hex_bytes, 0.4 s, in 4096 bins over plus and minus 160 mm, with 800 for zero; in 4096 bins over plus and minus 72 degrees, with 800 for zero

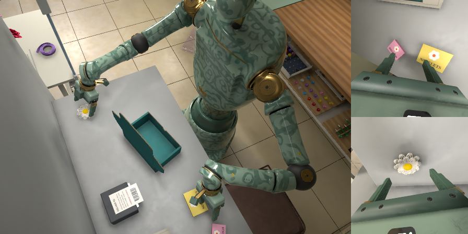R -345 1061 594, -29 91 -28, 71 0 -71, 102. L 201 1018 141, 7 90 -43, -46 41 79, 74. Base. Camera 1117, 7 88 46, 100 -8 0

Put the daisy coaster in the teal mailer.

80080080080080080012877754394372F75B3FA54B800800800
